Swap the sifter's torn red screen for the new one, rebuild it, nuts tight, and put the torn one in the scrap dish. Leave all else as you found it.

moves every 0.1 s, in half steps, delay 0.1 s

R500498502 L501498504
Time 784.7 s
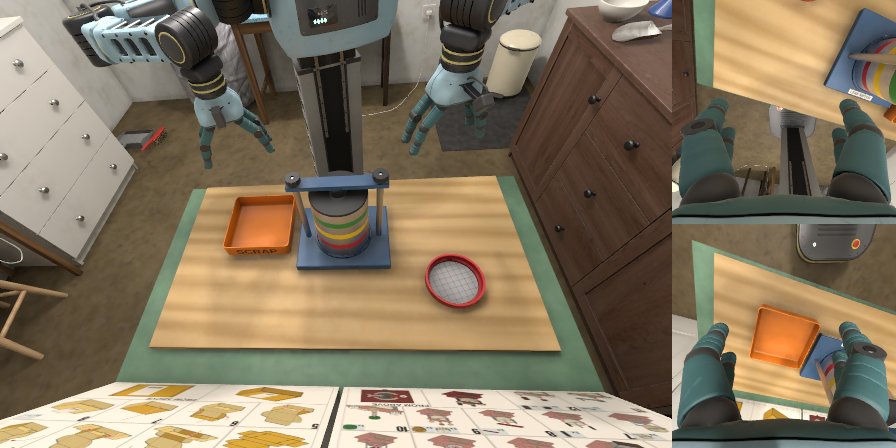C554 R438603377500600500596500527112t519434631i519566631m481566631r481434631e375559419 L542597370500600500404500473112t519566631i519434631m481434631r481566631e590551429

L501484504
L500460502
L500440502
L500430502
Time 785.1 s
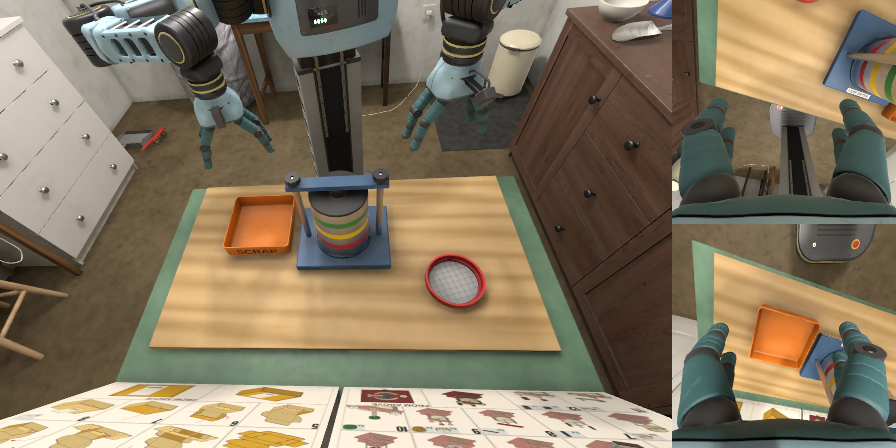C554 R438603377500600500596500527112t519434631i519566631m481566631r481434631e375559419 L542592370500600500404500473112t519566631i519434631m481434631r481566631e589549429

L501442504
hold
hold
L502498501
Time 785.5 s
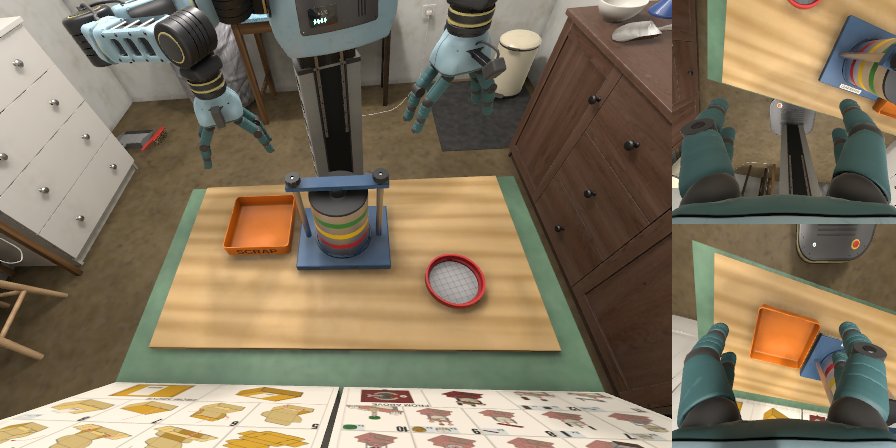C554 R438603377500600500596500527112t519434631i519566631m481566631r481434631e375559419 L542584370500600500404500473112t519566631i519434631m481434631r481566631e588546429

hold
hold
B503501495
B510503481
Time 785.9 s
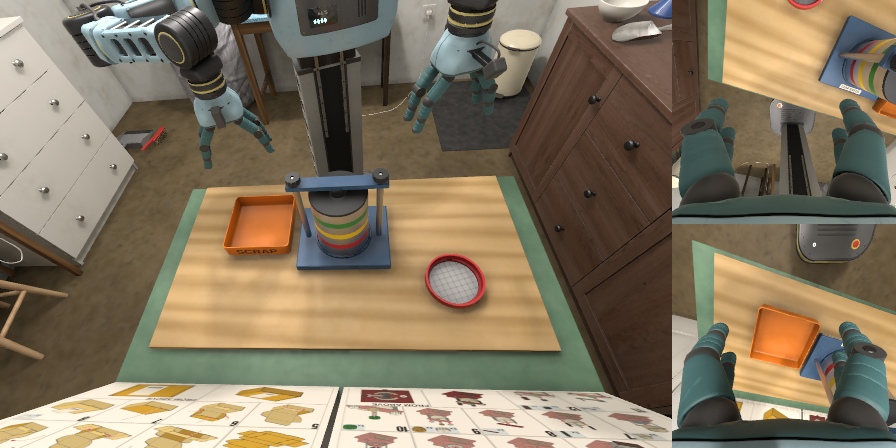C554 R438603377500600500596500527112t519434631i519566631m481566631r481434631e375559419 L541584369500600500404500473112t519566631i519434631m481434631r481566631e588546428

R502500501 B519505463
B528507449
B533508440
B535509436
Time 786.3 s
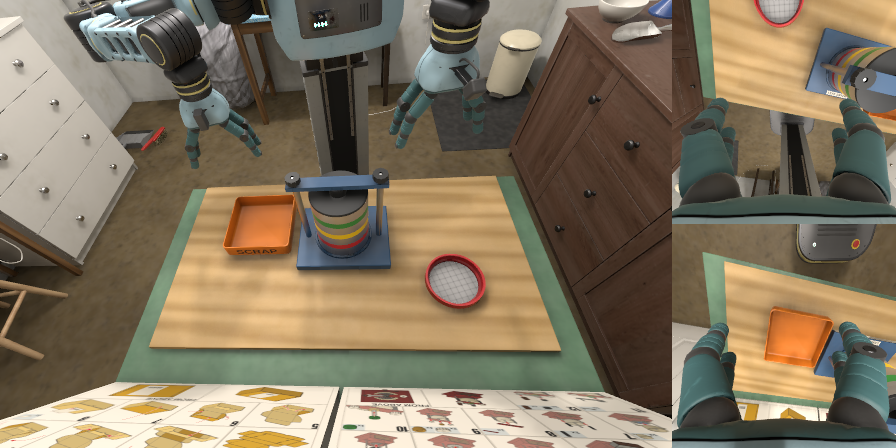C554 R429603375500600500599500513112t519434631i519566631m481566631r481434631e372559425 L530584353500600500401500487112t519566631i519434631m481434631r481566631e584546405

B533508439
B527507449
B519505464
B509503482
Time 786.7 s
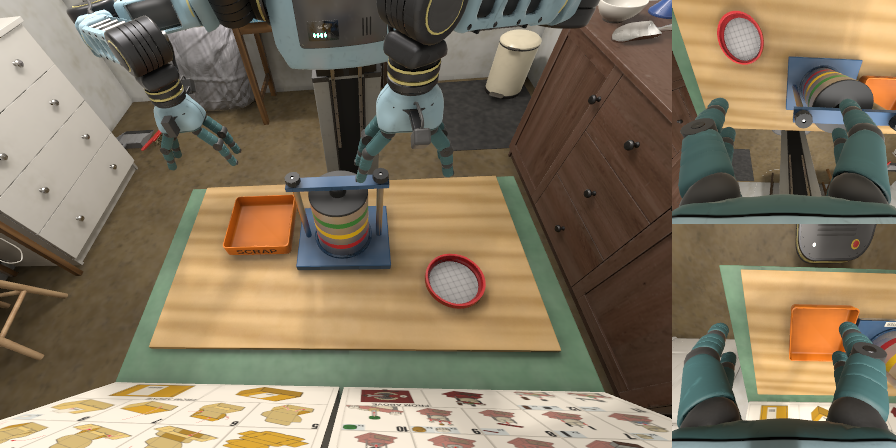C554 R418603374500600500600500498112t519434631i519566631m481566631r481434631e370558433 L515585337500600500400500503112t519566631i519434631m481434631r481566631e577546380

hold
hold
hold
hold
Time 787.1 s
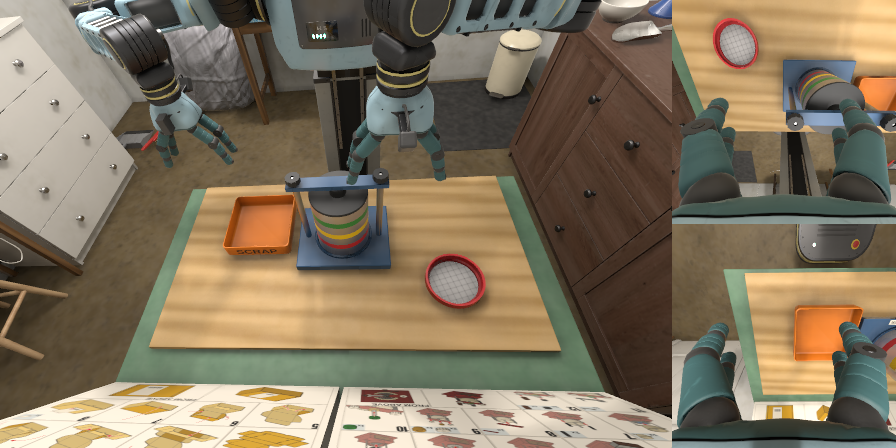C554 R418603375500600500600500497112t519434631i519566631m481566631r481434631e370558434 L515584337500600500400500503112t519566631i519434631m481434631r481566631e576546379

hold
hold
hold
hold
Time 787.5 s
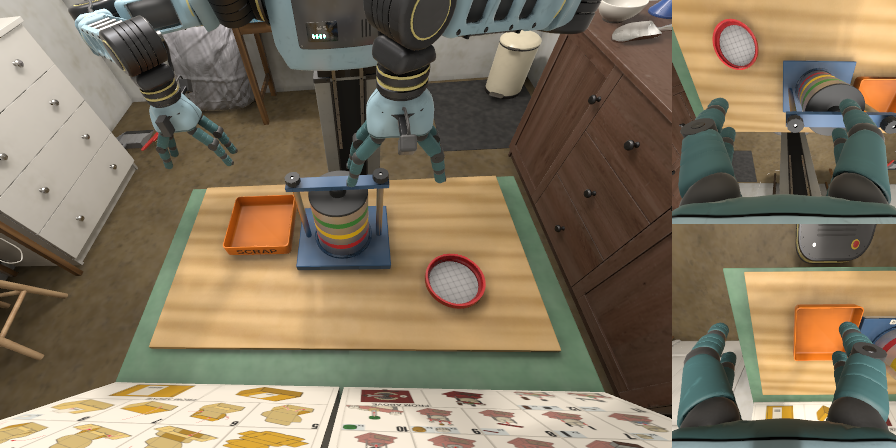C554 R418603375500600500600500497112t519434631i519566631m481566631r481434631e370559434 L514584336500600500400500503112t519566631i519434631m481434631r481566631e576546379

hold
hold
hold
E512500
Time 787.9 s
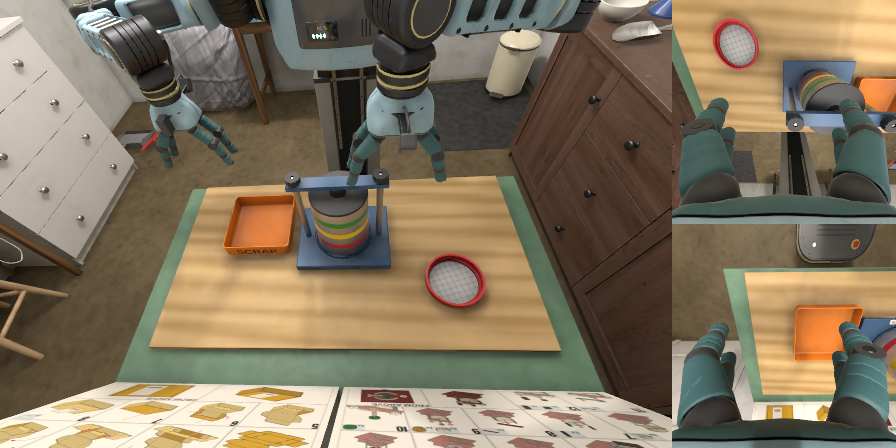C554 R418603375500600500600500497112t519434631i519566631m481566631r481434631e370559434 L515584337500600500400500503112t519566631i519434631m481434631r481566631e576546379

E539499
E570498
E592497
E593497
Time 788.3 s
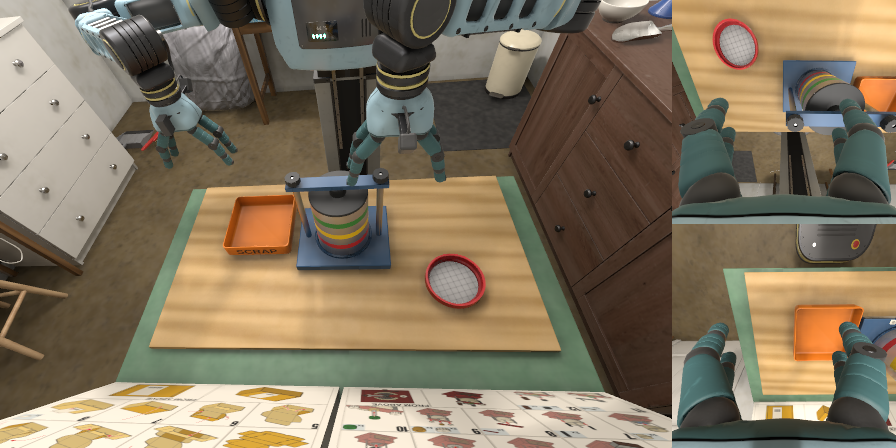C554 R418603375500600500600500497112t519434631i519566631m481566631r481434631e370559434 L514584337500600500400500503112t519566631i519434631m481434631r481566631e576546379

E572497
hold
hold
hold
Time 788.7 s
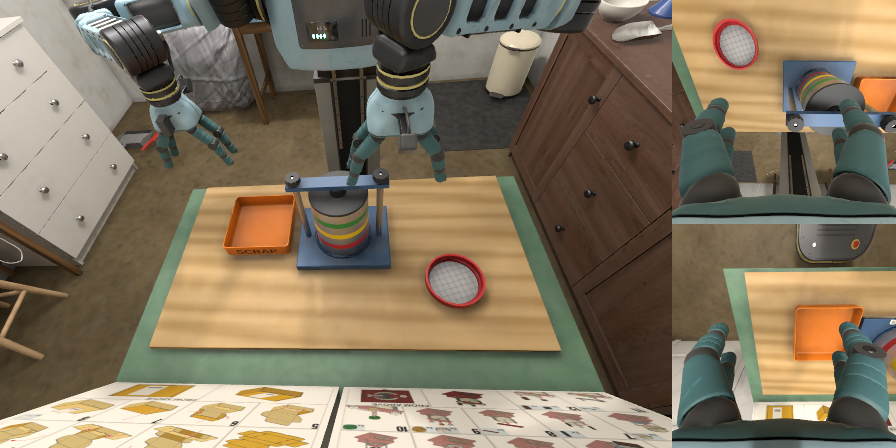C554 R418603375500600500600500497112t519434631i519566631m481566631r481434631e370559434 L515584337500600500400500503112t519566631i519434631m481434631r481566631e576546379

hold
hold
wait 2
R506484500t500512500i500488500m500488500r500512500 L500500506500520500500t500488500i500512500m500512500r500488500
R514470495 L500502508500542500500
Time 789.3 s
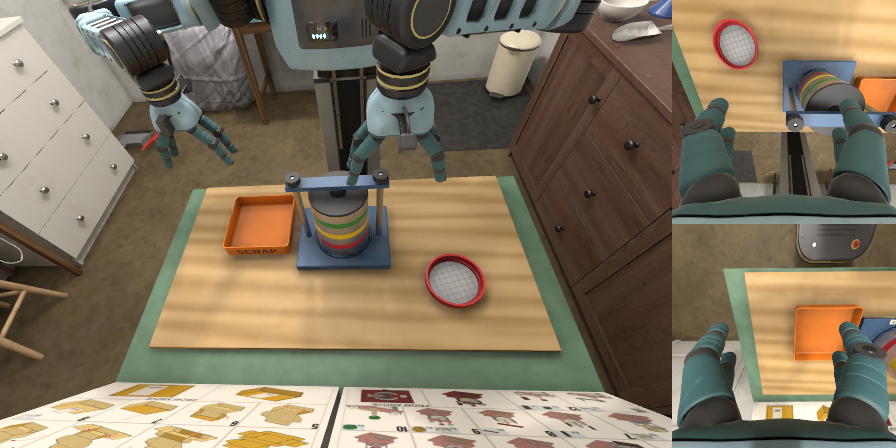C554 R418602375500600500600500497111t519437632i519564632m481564632r481436632e370559433 L514584337500600500400500506111t519563631i519436631m481436631r481564631e576546379

R537458482t500511500i500489500m500489500r500511500 L501502510500570500500t500489500i500511500m500511500r500489500
R560456466500498500500t500510499i500490499m500490499r500510499 L501502510500590500500t500489499i500510499m500510499r500490499
R581464453500496500500t500511500i500490500m500490500r500510500 L501504510500604500500t500489500i500511500m500511500r500489500
R593472446t500511500i500489500m500489500r500511500e549510391 L502504508500608500500t500489500i500511500m500511500r500489500
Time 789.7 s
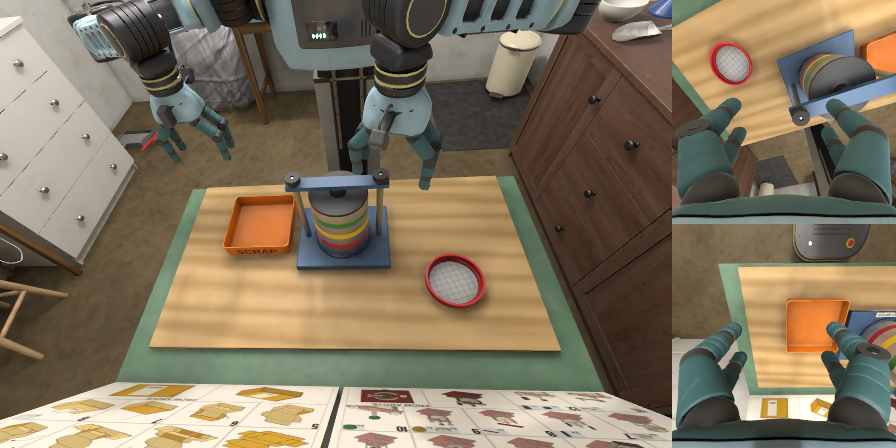C554 R427595369500600500600500498081t519452631i519549631m481549631r481451631e374561421 L514585338501600500415500553081t519547631i519451631m481451631r481549631e577547379

R599478446500496500500t500512500i500489500m500489500r500511500e558488394 L502502508500610500500t500488500i500512500m500512500r500488500
R599480446498496500500t500511500i500489500m500489500r500511500e558466406 L501500510500610502500t500488500i500511500m500511500r500489500
R599480446498494500500t500512500i500489500m500489500r500511500e565458412 L501500510500610502500t500488500i500511500m500511500r500489500
R597480444t500510500i500489500m500489500r500511500e569454422 L501502510500610500500t500494500i500512500m500512500r500488500e502506500
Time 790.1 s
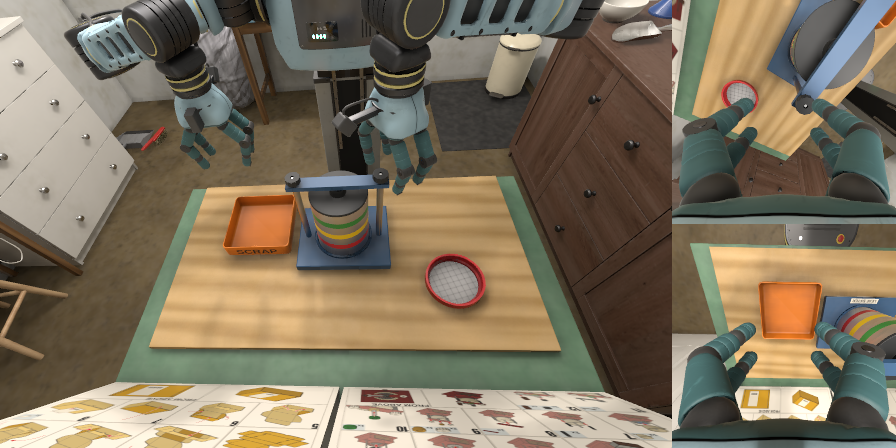C554 R444592359500600501600500500055t519466631i519537631m481537631r481463631e385557403 L514585339500600500467500594054t519533631i519463631m481463631r481537631e577548379

R597480444498496500500t500505500i500494500m500494500r500506500e578460425 L501502510500610500500t500495500i500505500m500505500r500495500e498504498
R597482444498496498500t500503500i500495500m500495500r500505500e582460433 L499504510500608500500t500496500i500505500m500505500r500495500
R595482446498496498500t500504499i500495499m500495499r500505499e585462441 L499502510500608500500t500495499i500506499m500506499r500494499
R589482448t500512497i500482496m500482496r500518496e581470451 L499502510500606500500t500486496i500523494m500523494r500477494
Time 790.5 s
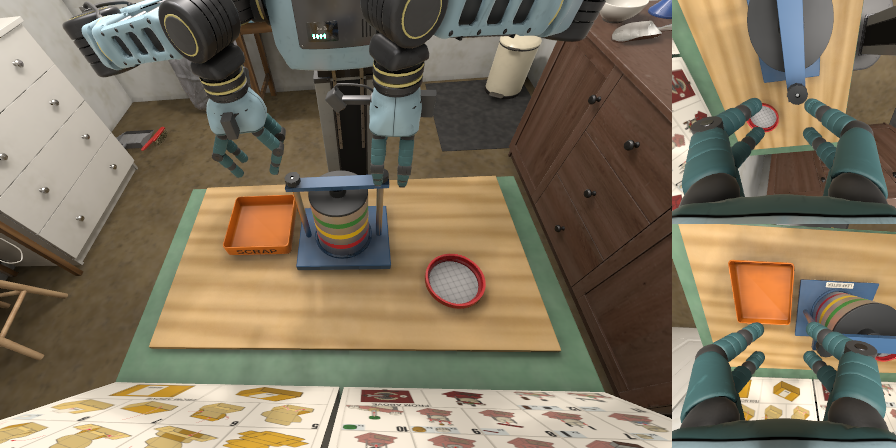C554 R461589349500600501600500503041t519473631i519530631m481530631r481470631e399550391 L514586341500600500533500595040t519527631i519471631m481471631r481529631e578549379

R572486460t500504499i500493499m500493499r500507499e570482462 L499502510500592500500t500495499i500508498m500508498r500492498
R552490471t500497501i500501501m500501501r500499501e553488475 L499502510500572500500t500503501i500497501m500497501r500503501
R529494484e527494488 L498502508500544500500
Re512498495
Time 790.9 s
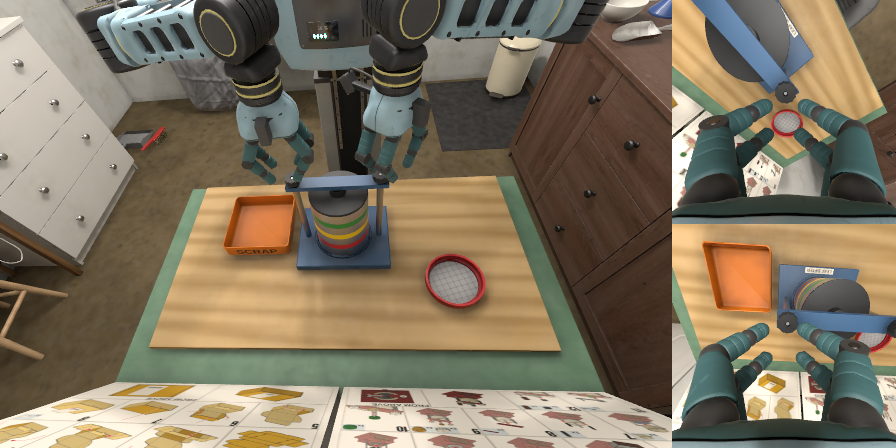C554 R471587343500600501600500503034t519475631i519524631m481524631r481476631e410547385 L514587342500600500572500569032t519525631i519476631m481476631r481524631e578549379

Ri500503500m500503500r500497500
hold
hold
hold
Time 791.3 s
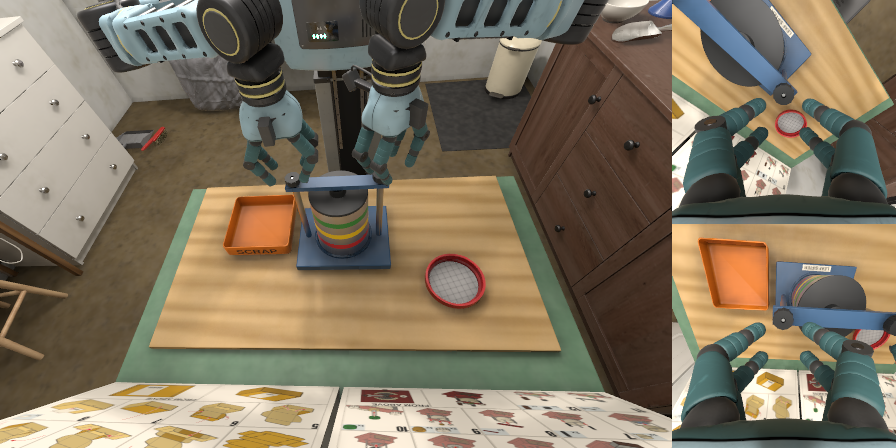C554 R472587342500600500600500503038t519473631i519527631m481527631r481473631e410547385 L513587342500600500574500567037t519527631i519473631m481473631r481527631e578549379

hold
L500498504
R500498504
hold
L500498504
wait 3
R498518502 L500516500
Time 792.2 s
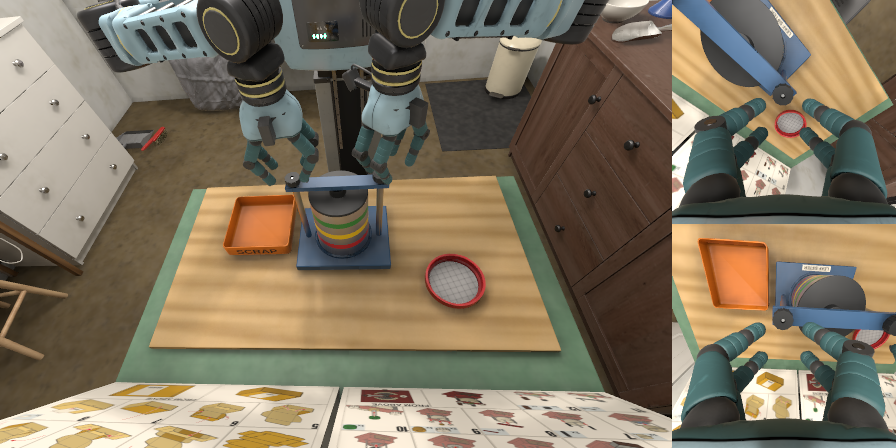C554 R472586342500600500600500503038t519473631i519527631m481527631r481473631e410547385 L513587342500600500574500567037t519527631i519473631m481473631r481527631e578549379

R496536500 L500534500
R498546500 L500544500502500500500
R498540500 L500540502t500494500i500506500m500506500r500494500
R500526502 L500526502t500488500i500512500m500512500r500488500
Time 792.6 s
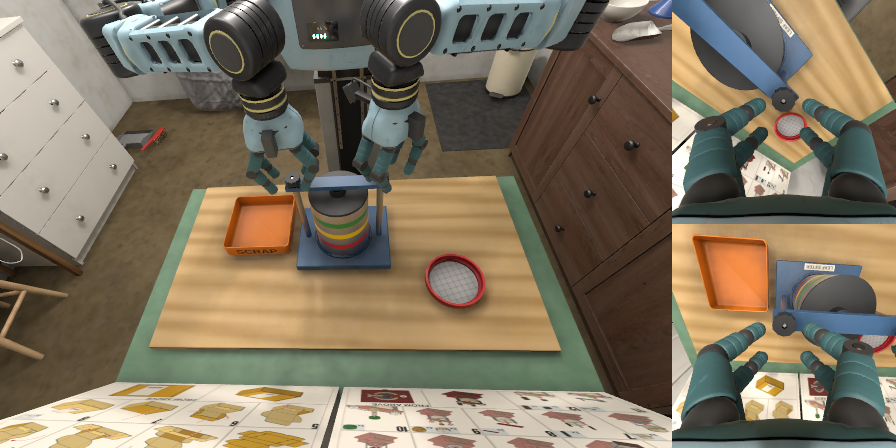C554 R471593342500600500600500503038t519473631i519527631m481527631r481473631e409550385 L513593342500600501574500567035t519526631i519474631m481474631r481526631e579552379

Lt500491500i500509500m500509500r500491500
Lt500493498i500512497m500512497r500488497
R500500502 Lt500485493i500525488m500523489r500477489
Lt500476487i500538477m500533479r500467479
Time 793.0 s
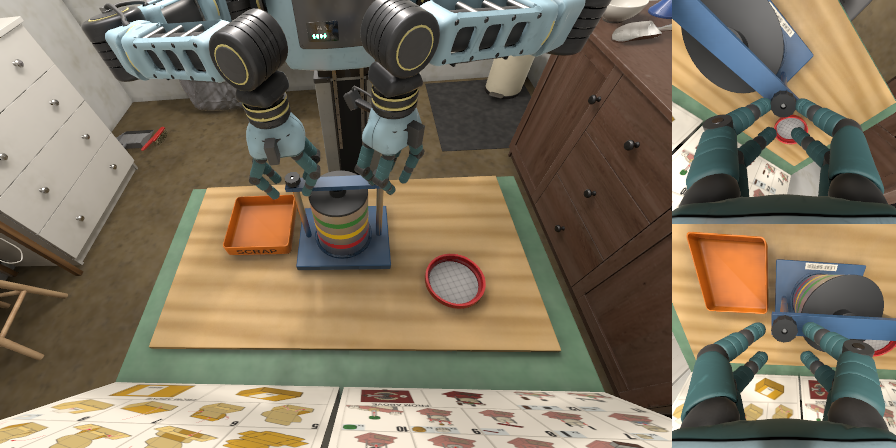C554 R471595342500600500600500503038t519473631i519527631m481527631r481473631e409551385 L513595342500600501574500567022t519518631i519480631m481490629r481510629e579553379

R500500502t500506500i500494500m500494500r500506500 Lt500476487i500539476m500528481r500472481
Rt500512500i500488500m500488500r500512500 Lt500474487i500540476m500524484r500476484
Rt500512500i500488500m500488500r500512500
Rt500504498i500494498m500494498r500506498 Lt500476489i500537479m500521487r500479487
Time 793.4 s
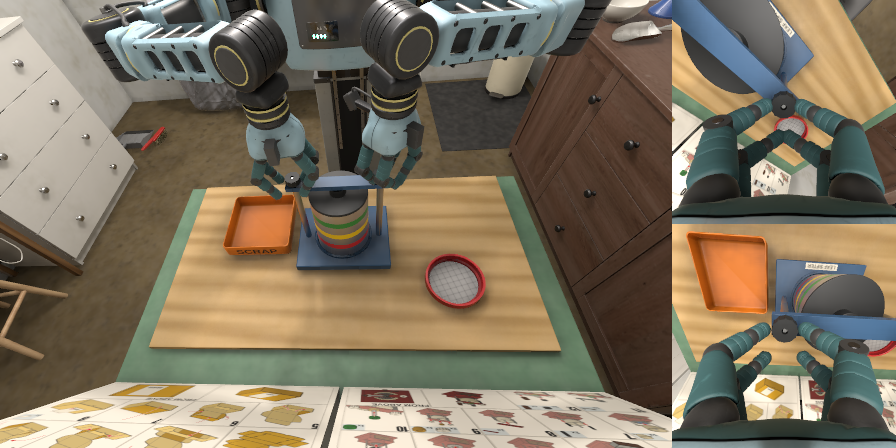C554 R471595342500600500600500503023t519481632i519521632m481518631r481482631e409551385 L513595342500600500574500567020t519518630i519481631m481495626r481505626e579553379

Rt500512494i500480491m500482492r500518492 Lt500482493i500529486m500513493r500487493
Rt500521489i500466481m500471483r500529483 Lt500488497i500520492m500505498r500495498
R502498502498492502500t500525487i500462477m500469480r500531480 L502498502500492500500
R508498504498450502500t500526487i500461477m500477485r500523485 L504498508500450500500
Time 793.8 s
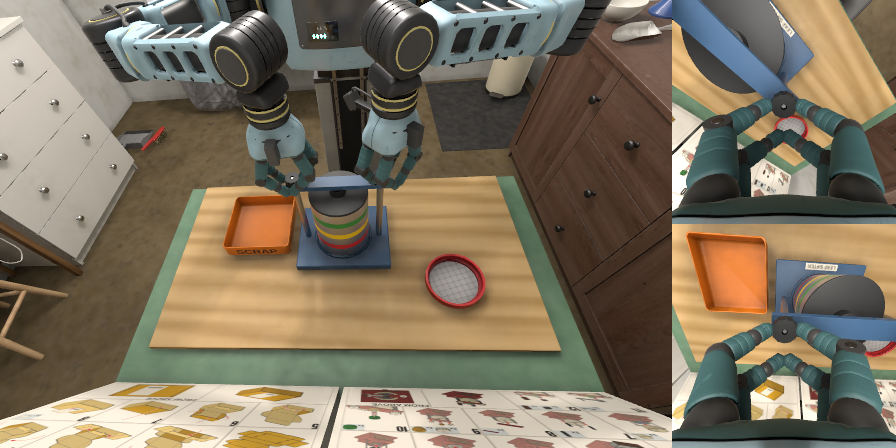C554 R471595342500600500600500504020t519483630i519519630m481505626r481495626e409551385 L513595342500600500574500567021t519518630i519481631m481494627r481506627e579553379

R514496507500402500500 L509498515500404500500
R519496511500368500500 L509498521500370500500
R519496517500358500500 L507498524500358500500t500485495i500523491m500508496r500492496
R515496521500356502500 L502498526500354500500t500483493i500527488m500512494r500488494
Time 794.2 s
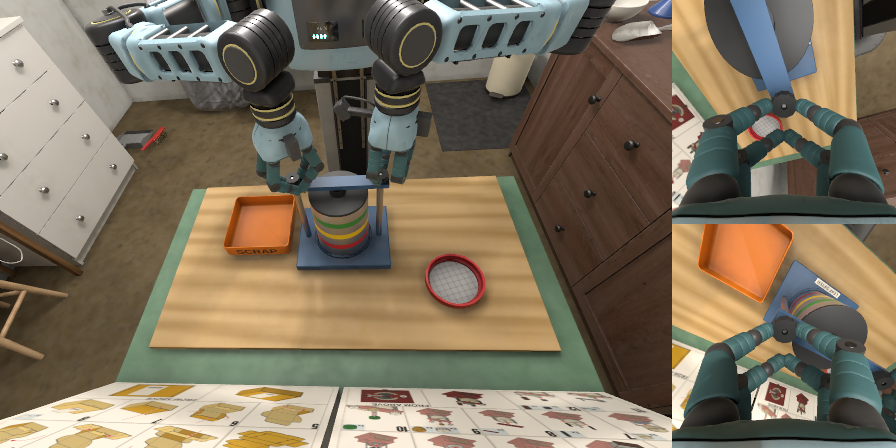C554 R474595343500600499575500566019t519483630i519518630m481505626r481495626e410551385 L515595345500600501515500599021t518518631i519481631m481494627r481506627e581553380

R511498523500354502500 L498498526500354500500t500480491i500530485m500516491r500485491
R508496526500354502500 L491498525500352500500t500478490i500533482m500519489r500481489
R502496528500354500500 L487498521500354498500t500476488i500536479m500521486r500478486
R496496526500354500500 L483498517500354498500t500474487i500539475m500524483r500476483e490488497
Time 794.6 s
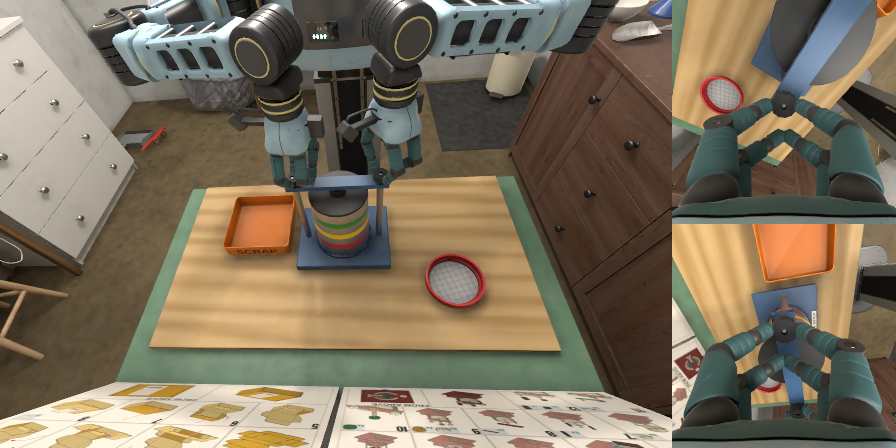C554 R476595347500600500495500600019t519483630i519518630m481505626r481495626e410552385 L513595348500600500432500573020t518518630i519482631m481495627r481505627e582553380

R492498527500354502500 L481498513500354500500e486488495
R485498523500354502500 L479498509500352500500
R481498521500354502500 L478498505500352500500
R479496515500354500500 L478498499500354500500
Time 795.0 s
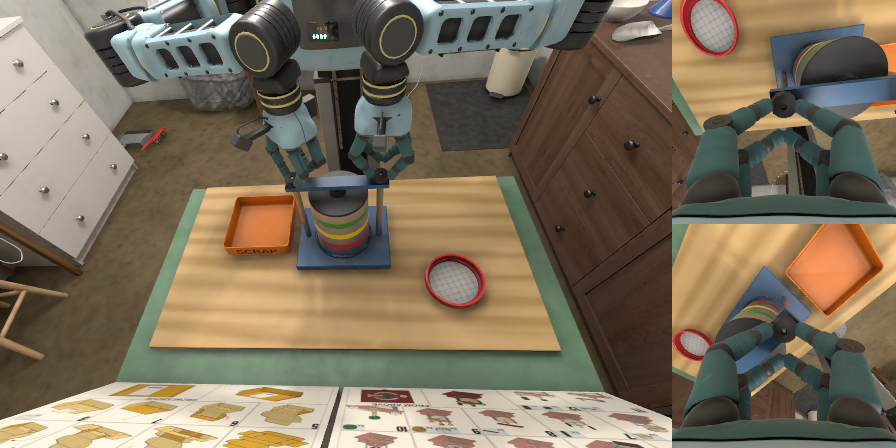C554 R474595350500600500419500559019t519483630i519518630m481505626r481495626e407553386 L510595350500600501400500493019t518517630i519482631m481495626r481505626e579551379

R477496511500356500500 L480498495500354500500
R474496506500356502500 L483498491500354500500
R476496501500354502500 L485498487500354500500
R476496495500354502500 L489498485500354500500
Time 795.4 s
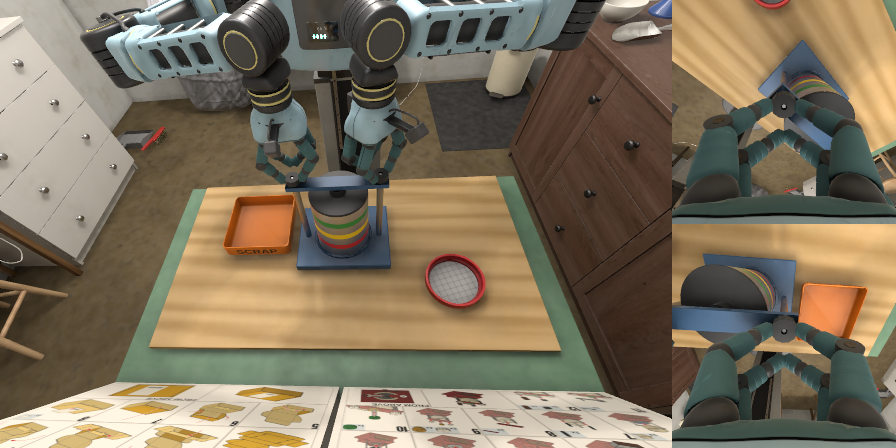C554 R470595351500600500403500474019t519483630i519518630m481505626r481495626e404554387 L506595348500600501443500418019t518517630i519482631m481495626r481505626e576550378

R477496491500354500500 L493498482500354498500
R481496487500354500500 L499498482500354498500
R485496483500354500500 L503498482500354498500
R491496481500354500500e508494496 L509498483498354500500
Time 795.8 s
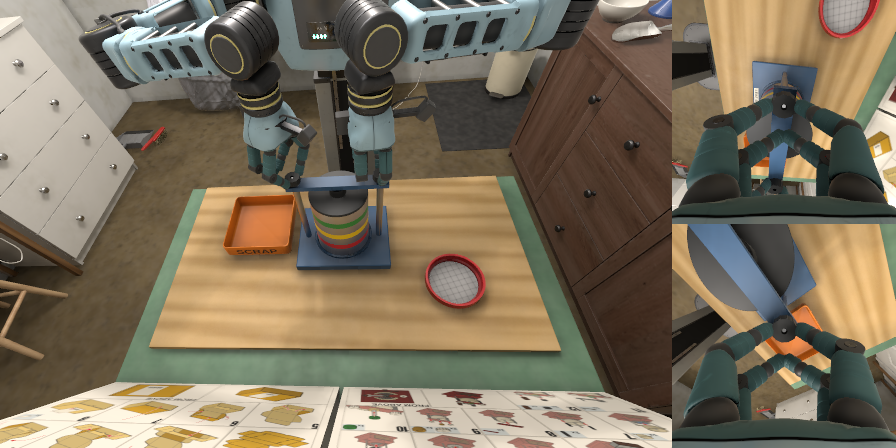C554 R467595349500600500460500408019t519483630i519518630m481505626r481495626e403555388 L506595344500600501528501404019t518517630i519482631m481495626r481505626e574550378

R497496480500356500500 L513498485498354500500
R501496480500356500500 L517498489500352500500
R505498482500362500500t500520492i500470485m500482490r500518490 L519498491500360500500t501480491i499531483m500519488r500481488
R505498488498396500500t500507498i500489496m500494497r500506497 L516498495500396500500t500493498i500511496m500507497r500493497
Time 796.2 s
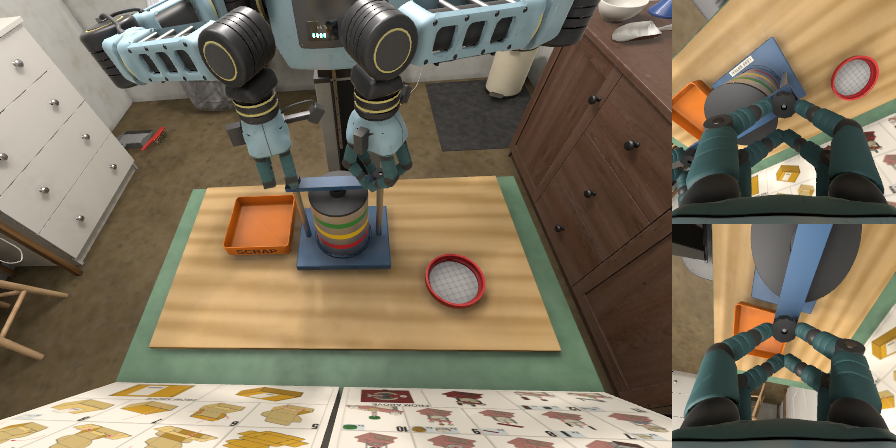C554 R467595345500600500545500411019t519483630i519518631m481505626r481495626e405554387 L508595341500600500592500461019t518517630i519482631m481495626r481505626e575549378

R504498494498436500500t500499500i500501500m500501500r500499500 L510498499500436500500t500501500i500499500m500499500r500501500
R502498500500472500500t500497500i500503500m500503500r500497500 Lt500503500i500497500m500497500r500503500
R500498500500490500500t500495500i500504500m500504500r500496500 L500500502500490500500t500505500i500496500m500495500r500505500
Lt500507500i500495500m500488502r500512502
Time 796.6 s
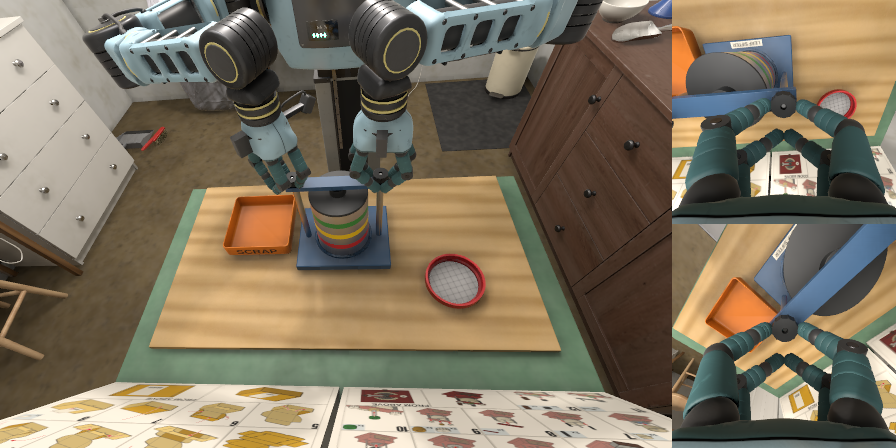C554 R468595344500600500568500427026t519480630i519522631m481508626r481492626e406554386 L510594341500600500599500488026t518521630i519478631m481492627r481508627e576549378

Rt500499500 Li500497500m500486503r500513503
Rt500499500m500509503r500491503 Lt501502500m500488503r500512503
R500498504500508500500i500501500m500511504r500489504 L500498504500508500500m500492502r500508502
R497500510500550500500t499498501m500512504r500488504 L492498504500550500500
